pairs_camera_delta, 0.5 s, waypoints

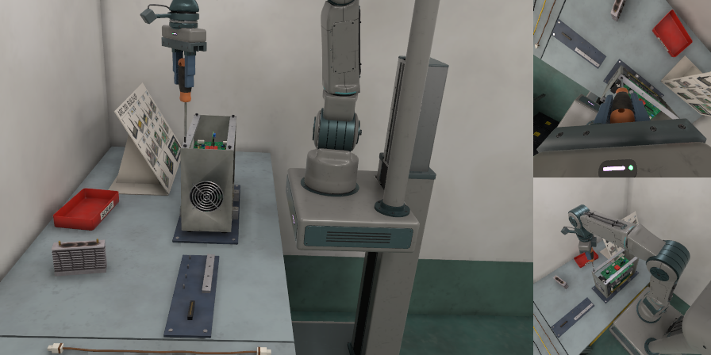R -194 -228 1133, -6 93 37, -70 -30 64, 31. Base. Camera 639, 6 -92 -38

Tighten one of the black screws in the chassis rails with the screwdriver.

position x=+2 y=-1 z=-1 rotation rx=+2.9 ry=-48.3 rz=-19.7 grip=-9 | base forward=+0 left=+0 turn_left=+0.0
